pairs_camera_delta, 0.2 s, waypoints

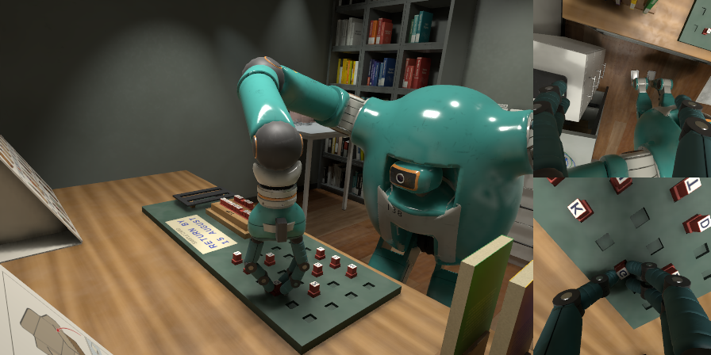R 16 175 587, 0 94 33, 99 -5 14, 8, tips 0 -13 146, 12 13 147, -12 12 146. L 469 -68 485, -5 96 29, -77 -22 60, 126, tips 0 75 145, 12 -74 147, -12 -74 147. Base. Camera 376, 4 -96 -29

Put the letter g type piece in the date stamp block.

R: position x=+0 y=-7 z=-2 grip=-8 thumb thumb_x=+0 thumb_y=+5 thumb_z=-3 index index_x=+0 index_y=-4 index_z=-3 middle middle_x=+0 middle_y=-2 middle_z=-2 | L: position x=+0 y=+0 z=+0 | base forward=+0 left=+0 turn_left=+0.0
